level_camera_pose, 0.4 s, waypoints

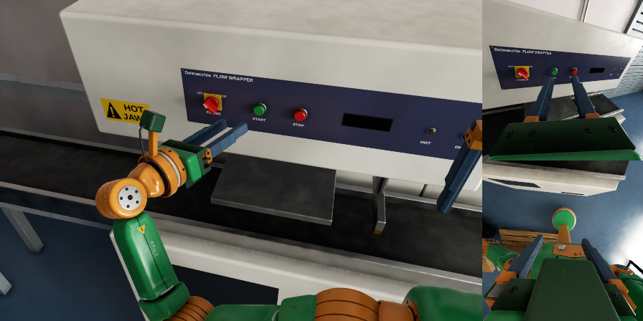R 280 323 271, 0 100 0, 97 0 -25, 80. L -23 376 499, 61 9 79, 78 -25 -57, 36. Camera 1677, -1 67 74, 100 1 0
R570581318500600500597500475080 L494594375561509579578475443036

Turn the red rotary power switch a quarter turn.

L485600387536503593578445471032
